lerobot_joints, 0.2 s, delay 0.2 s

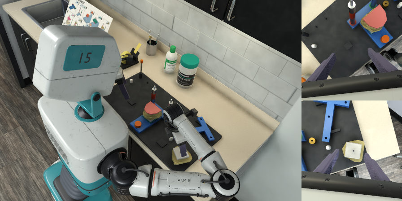R joints 96 48 -84 131 -95 99 103, 389 -192 111, 25 -10 -96, -38 -93 0, 81. L joints 96 67 -77 133 -87 88 39, 385 217 138, 27 -15 -95, -47 -88 0, 104. Torso joints 375. Base. Camera -187 -547 1073, 49 49 -73, 76 -64 9
{"right_j1.pos": 96.5, "right_j2.pos": 48.2, "right_j3.pos": -83.5, "right_j4.pos": 130.8, "right_j5.pos": -94.8, "right_j6.pos": 99.5, "right_j7.pos": 103.5, "right_grip.pos": 63, "left_j1.pos": 95.6, "left_j2.pos": 67.3, "left_j3.pos": -76.7, "left_j4.pos": 133.3, "left_j5.pos": -86.9, "left_j6.pos": 87.6, "left_j7.pos": 38.5, "left_grip.pos": 81, "t1.pos": 374.8, "forward.pos": 0.0, "left.pos": 0.0, "turn_left.pos": 0.0}

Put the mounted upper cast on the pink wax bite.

{"right_j1.pos": 95.7, "right_j2.pos": 48.8, "right_j3.pos": -84.4, "right_j4.pos": 131.0, "right_j5.pos": -96.2, "right_j6.pos": 99.4, "right_j7.pos": 103.7, "right_grip.pos": 63, "left_j1.pos": 95.6, "left_j2.pos": 67.2, "left_j3.pos": -76.8, "left_j4.pos": 133.3, "left_j5.pos": -86.9, "left_j6.pos": 87.6, "left_j7.pos": 38.6, "left_grip.pos": 81, "t1.pos": 374.8, "forward.pos": -0.1, "left.pos": 0.0, "turn_left.pos": 0.0}
